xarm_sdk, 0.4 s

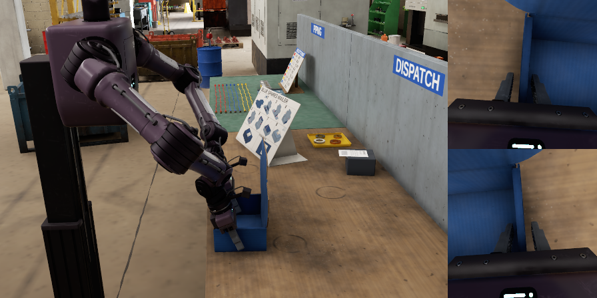R 421 -108 31, 38 -2 -92, -4 -100 0, 31. L 428 123 32, 39 -2 -92, -4 -100 0, 30. Base. Camera 369 -1314 759, 1 94 -34, 100 -3 -4
right.set_servo_cartesian([421.1, -107.8, 31.2, 179.7, -22.4, -2.0])
right.set_gripper_position(236)
left.set_servo_cartesian([427.6, 123.1, 31.9, -179.9, -22.8, -2.6])
left.set_gripper_position(235)
base.move(0.0, 0.0, 0.0)

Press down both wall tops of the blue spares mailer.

right.set_servo_cartesian([423.7, -108.1, 86.4, 179.8, -8.2, -1.9])
right.set_gripper_position(235)
left.set_servo_cartesian([431.8, 123.9, 86.7, -179.6, -8.4, -2.2])
base.move(-0.1, -0.2, 0.0)
